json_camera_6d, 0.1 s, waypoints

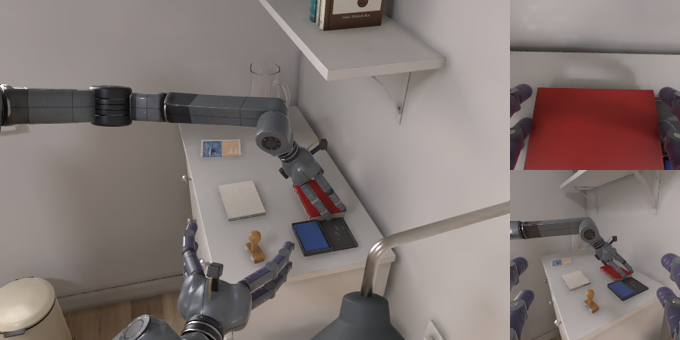R -29 139 834, 24 -52 82, 97 17 -18, 151, tips 22 -87 176, 22 87 176, -22 87 176, -22 -87 176. L 192 62 1319, 56 58 59, 24 57 -78, 147, tips 22 84 176, 22 -83 176, -22 -85 175, -22 87 175. Camera 867, 0 -81 -59
{"right": {"position": [-0.029, 0.139, 0.834], "rotation": [0.048, -0.839, -0.542, 0.970, 0.170, -0.176], "gripper": 0.151, "thumb": [0.022, -0.087, 0.176], "index": [0.022, 0.087, 0.176], "middle": [-0.022, 0.087, 0.176], "ring": [-0.022, -0.087, 0.176]}, "left": {"position": [0.192, 0.062, 1.319], "rotation": [0.793, -0.581, -0.186, 0.236, 0.574, -0.784], "gripper": 0.147, "thumb": [0.022, 0.084, 0.176], "index": [0.022, -0.083, 0.176], "middle": [-0.022, -0.085, 0.175], "ring": [-0.022, 0.087, 0.175]}}

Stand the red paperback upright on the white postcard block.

{"right": {"position": [-0.030, 0.139, 0.834], "rotation": [0.048, -0.839, -0.542, 0.970, 0.169, -0.176], "gripper": 0.151, "thumb": [0.022, -0.087, 0.176], "index": [0.022, 0.087, 0.176], "middle": [-0.022, 0.087, 0.176], "ring": [-0.022, -0.087, 0.176]}, "left": {"position": [0.192, 0.061, 1.319], "rotation": [0.798, -0.574, -0.184, 0.234, 0.577, -0.783], "gripper": 0.141, "thumb": [0.022, 0.080, 0.176], "index": [0.022, -0.079, 0.176], "middle": [-0.022, -0.085, 0.176], "ring": [-0.022, 0.086, 0.176]}}
